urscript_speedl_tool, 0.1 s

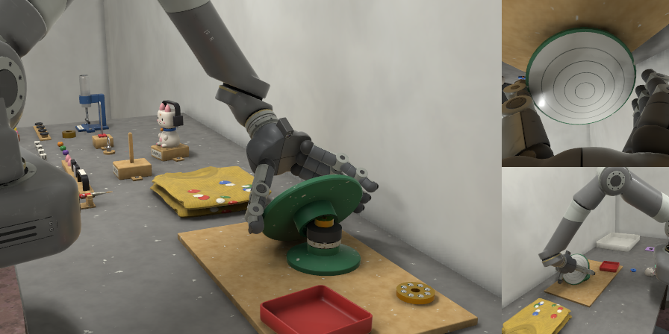R 99 369 1013, 42 60 -68, 87 -7 48, 152, tips 0 -107 167, 30 103 170, 0 103 170, -30 105 169. Camera 453, 0 28 96, 100 1 0

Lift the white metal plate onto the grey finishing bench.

speedl(in_tool([-0.003, 0.007, -0.004, 0.00, 0.00, 0.00]), a=5)
rq_move(0)
set_thumb([0.000, 0.000, 0.000])
set_index([0.000, -0.015, 0.000])
set_middle([0.000, 0.000, 0.000])
set_ring([0.000, -0.011, 0.008])
